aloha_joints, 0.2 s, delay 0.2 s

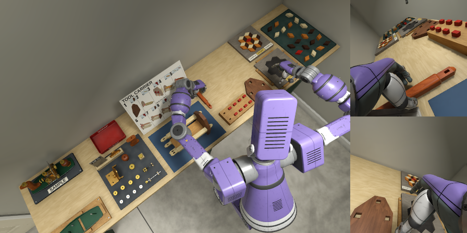R joints 75 94 -40 116 77 -51 37, 496 -384 172, 16 13 -98, 99 -9 15, 61, tips 15 -5 124, 15 99 125, 6 44 74, -10 40 66. L joints 104 21 -73 54 101 -67 -49, 632 50 37, -5 -2 -100, -26 97 0, 40, tips 15 -19 124, 23 -74 125, 7 -75 125, -10 -40 66. Torso joints 387. Base. Camera 30 359 1349, 36 -7 -93, -37 -92 -8
[1.820, 0.373, -1.266, 0.947, 1.764, -1.171, -0.858, 0.42, 0.015, -0.019, 0.124, 0.023, -0.074, 0.125, 0.007, -0.075, 0.125, -0.010, -0.040, 0.066, 1.312, 1.641, -0.701, 2.033, 1.343, -0.885, 0.648, 0.64, 0.015, -0.005, 0.124, 0.015, 0.099, 0.125, 0.006, 0.044, 0.074, -0.010, 0.040, 0.066, 0.387, 0.000, 0.000, 0.000]

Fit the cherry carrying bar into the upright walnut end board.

[1.791, 0.364, -1.263, 0.927, 1.755, -1.151, -0.882, 0.42, 0.015, -0.019, 0.124, 0.024, -0.073, 0.125, 0.007, -0.075, 0.125, -0.010, -0.040, 0.066, 1.312, 1.642, -0.701, 2.033, 1.343, -0.885, 0.649, 0.63, 0.015, -0.005, 0.124, 0.014, 0.098, 0.125, 0.006, 0.044, 0.074, -0.010, 0.040, 0.066, 0.387, 0.000, 0.000, 0.000]
